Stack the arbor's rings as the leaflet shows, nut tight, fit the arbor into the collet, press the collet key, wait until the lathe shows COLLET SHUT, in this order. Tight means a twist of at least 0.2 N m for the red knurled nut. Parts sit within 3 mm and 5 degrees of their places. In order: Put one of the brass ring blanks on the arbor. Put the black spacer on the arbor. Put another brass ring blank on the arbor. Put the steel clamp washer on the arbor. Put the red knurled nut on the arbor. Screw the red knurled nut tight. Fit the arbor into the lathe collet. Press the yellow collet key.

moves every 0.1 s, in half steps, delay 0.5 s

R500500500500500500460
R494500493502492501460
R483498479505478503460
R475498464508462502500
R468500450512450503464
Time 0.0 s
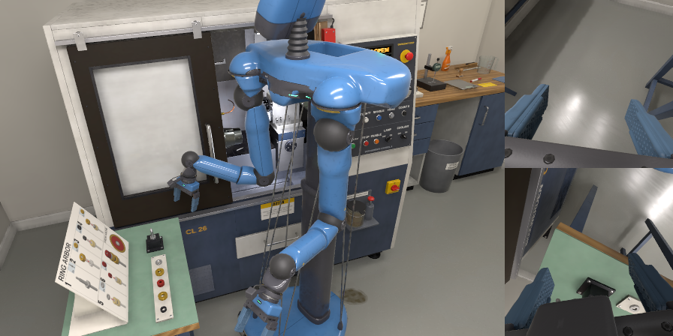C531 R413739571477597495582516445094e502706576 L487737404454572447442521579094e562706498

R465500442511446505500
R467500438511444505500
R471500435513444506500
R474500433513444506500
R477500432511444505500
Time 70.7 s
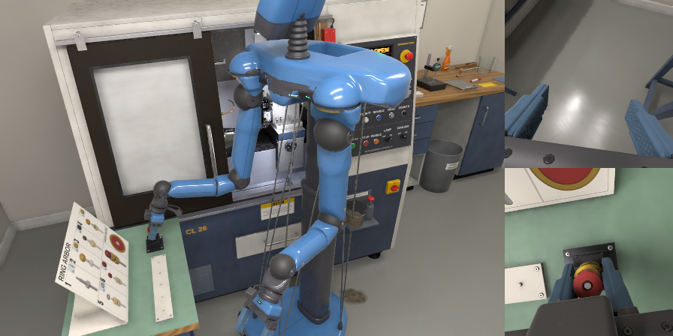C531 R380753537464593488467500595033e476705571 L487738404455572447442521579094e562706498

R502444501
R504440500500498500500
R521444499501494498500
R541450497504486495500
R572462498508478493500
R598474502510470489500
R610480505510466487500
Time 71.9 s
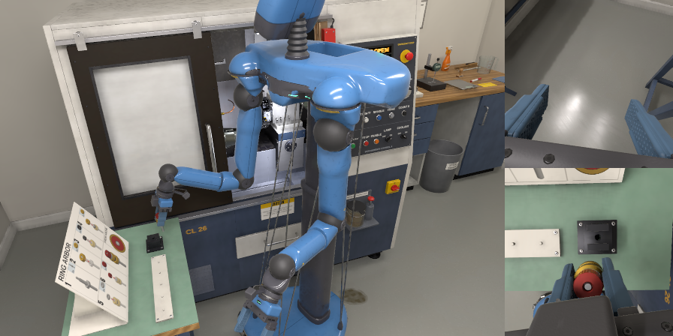C531 R395735537472595488452497588033e482706573 L487738404455572447442521579094e562706498

hold
hold
hold
hold
B493501495
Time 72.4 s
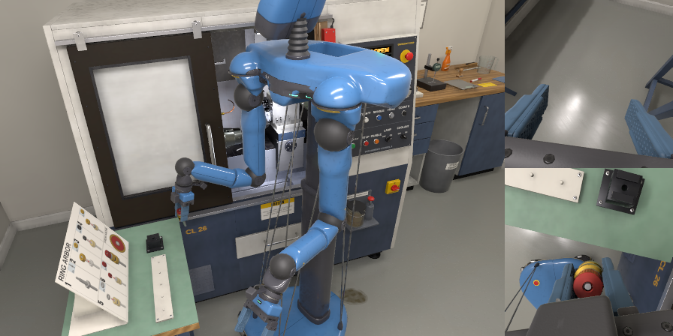C531 R415732539482598488434497575033e492707577 L488737404454572447442521579094e562706498

B482503487
B470506479
B460508471
B451510465
B444511460
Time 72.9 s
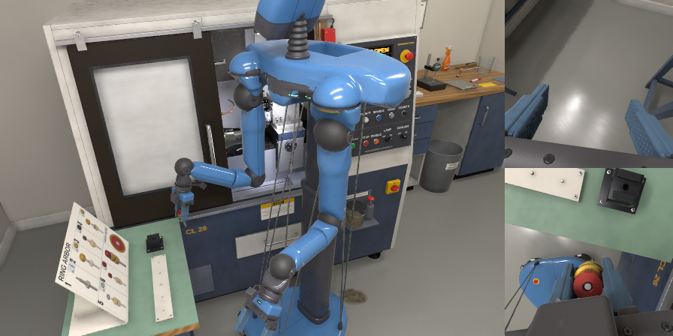C531 R415732539482598488433497574033e492707577 L487738404455572447442521579094e562706498

B440512457
B439513456
B441513457
B445511460
B452509464
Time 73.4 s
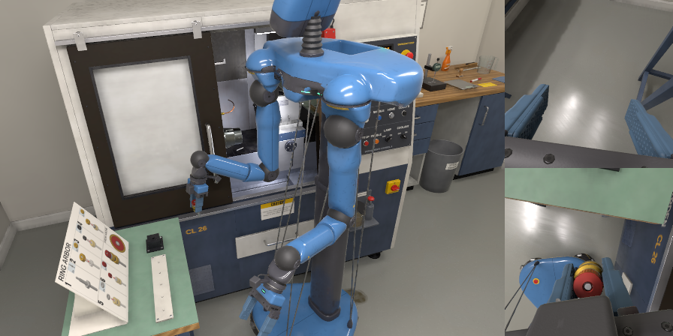C531 R431732558482598490440497580033e512707589 L491738417450572452449521584094e574706504

B460508471
B471506479
B482503487
hold
hold
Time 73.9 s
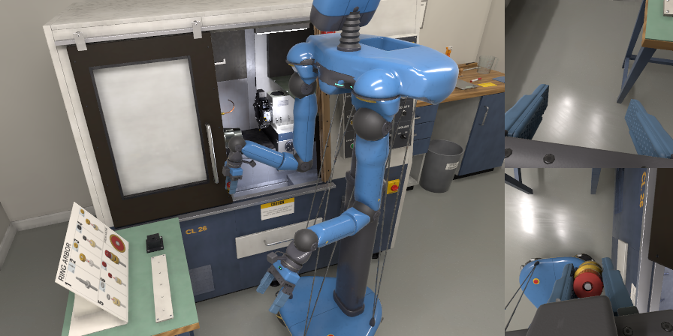C531 R466732589480598493454497589033e550707605 L502737440443572460464521591094e597706512

hold
hold
hold
hold
R504496500
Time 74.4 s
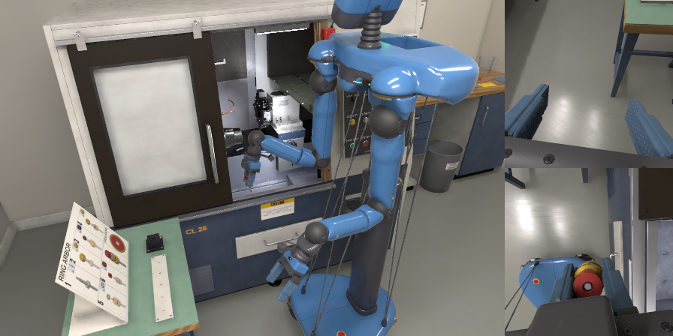C531 R483732600479598494461497592033e567707611 L508737448440572465470521593094e608706514

hold
hold
hold
hold
hold
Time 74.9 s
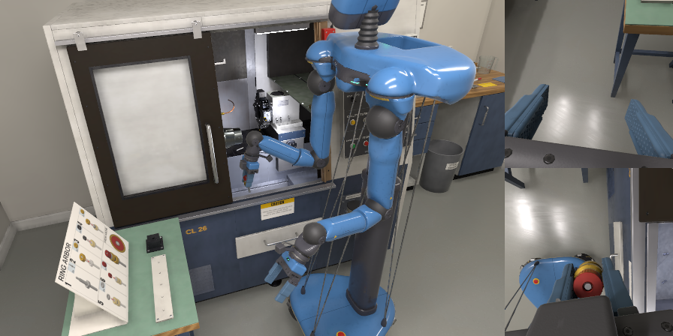C531 R482732600480598494461497592033e567707611 L507737448440572465470521593094e607706514

hold
hold
hold
R503504521492514498500
R506512545484528497500
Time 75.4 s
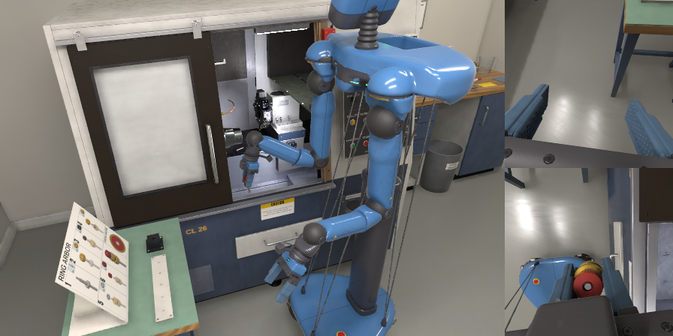C531 R481732599480598494461497592033e567707611 L507738448440572465470521593094e608706514

R507514561476538495500
R507512570472546494500
R505510573471550495500
R502508572470550497500
R499502572468550498500
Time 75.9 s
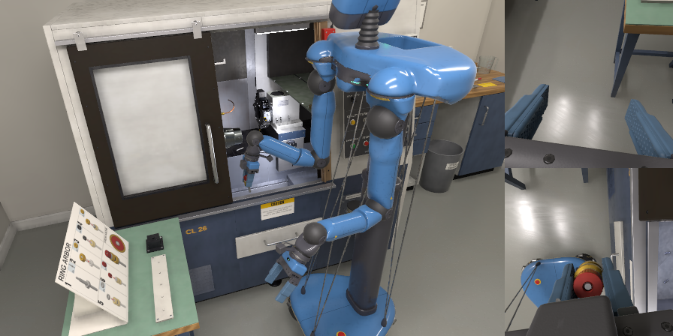C531 R482733601480598493465499593033e567707611 L507738448440572465470521593094e608706514

R496498573468548498500
R495494577469548501500
R494490583468548503500
R495484590466548506500
R497482596465546508500
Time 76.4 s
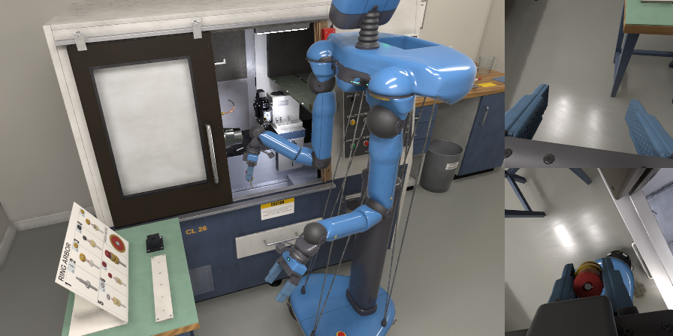C531 R483737620477594475507527596033e568707609 L507737448440572465470521593094e608706514

R498478598467544509500
R497474600469542510500
R501472602471540511500
R503472603474538514500
R505470602475536515500
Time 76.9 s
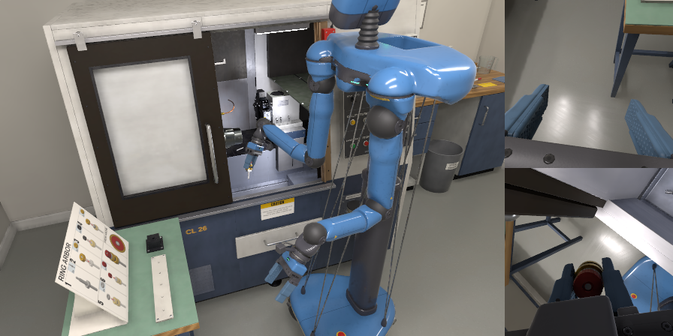C531 R482735643460583460546556569033e562707613 L507738448440572465470521593094e608706514

R507468603474534517500
R509468604476534518500
R508468605478534518500
R510468606478534518500
R511470604480534519500
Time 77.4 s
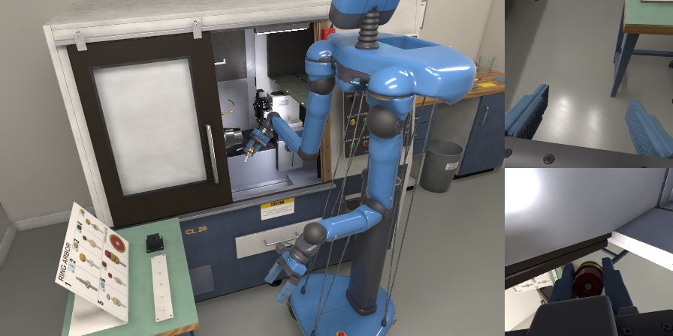C531 R481728671436564458558577527033e556705626 L507738448440572465470521593094e608706514

R511472604480534519500
R509474608480536519500
R509478608481536517500
R510484606482536516500
R507490585485532513500
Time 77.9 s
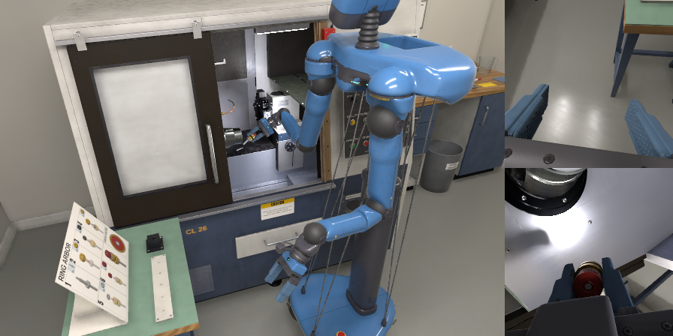C531 R483720700415542470547588490033e556701641 L507738448440572465470521593094e608706514

R503496559490524511500
R502498529496512505500
hold
hold
hold
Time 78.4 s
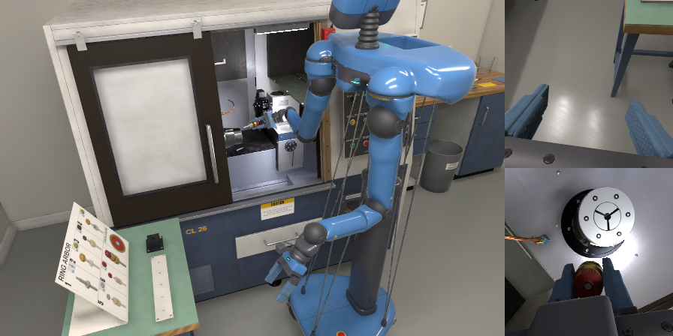C531 R486714730403523494523589461033e557695655 L507738448440572465470521593094e608706514

hold
hold
R502518501499500502500
R505538503
R507550503501498503500
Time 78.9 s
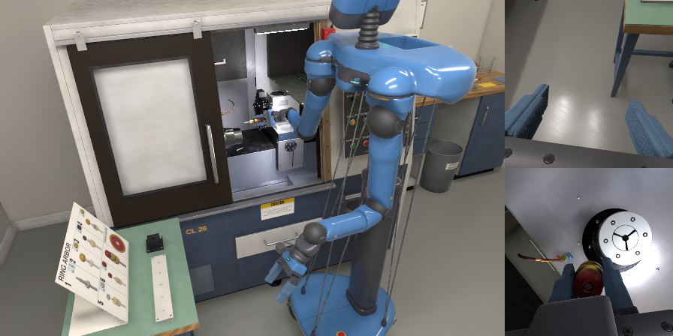C531 R487713739402519504515588454033e557693658 L507738448440572465470521593094e608706514

R505554504
R496554500500498500500
R486552496
R477536493500498500500
R471518491
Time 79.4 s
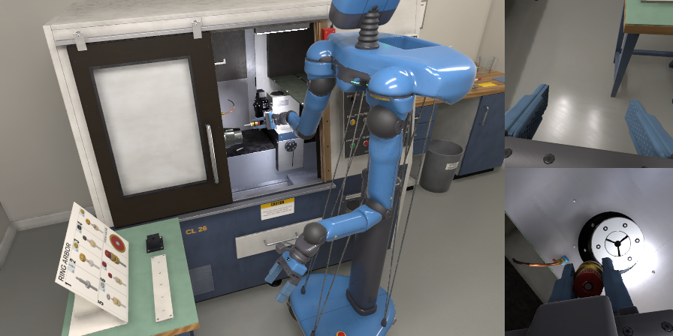C531 R487719739402518504514588454033e557692659 L507738448440572465470521593094e608706514

R481506493
hold
hold
hold
hold
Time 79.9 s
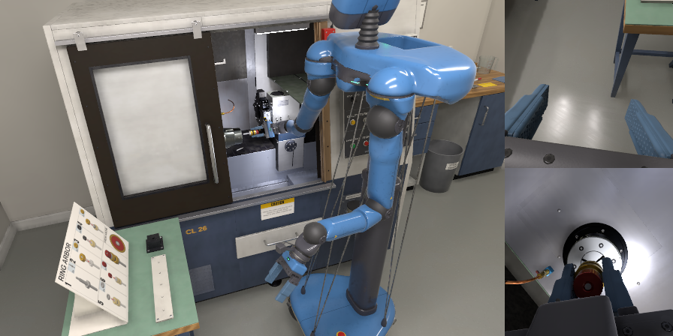C531 R484732738401517502514588455033e555687667 L507737448440572465470521593094e608706514

hold
R501496498
hold
hold
hold
